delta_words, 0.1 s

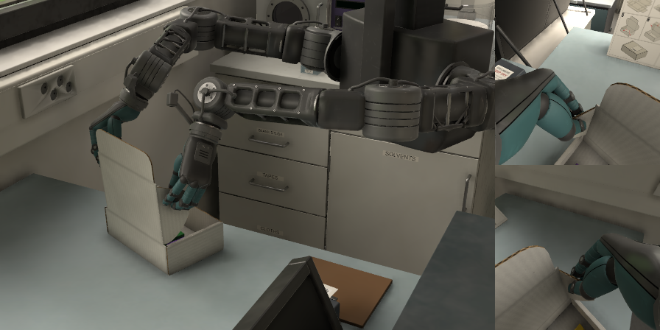R -317 682 1434, 2 86 -52, -93 21 32, 0, tips 16 40 125, 23 52 126, 4 53 124, -12 52 122. L -161 682 1257, -52 85 9, -17 -20 96, 0, tips 15 -36 123, 20 -49 125, 3 -50 124, -13 -49 121. Base. Camera 859, 0 43 90, 100 1 0

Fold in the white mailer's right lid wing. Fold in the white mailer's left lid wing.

R right 6 up 1 near 5 tipnear 1 cw 10 tipright 2 open 1t502529486i497483492m500494497r501495498 L left 3 away 7 tipaway 3 ccw 10 tipleft 1t503477490i499515492m501506497r501504498
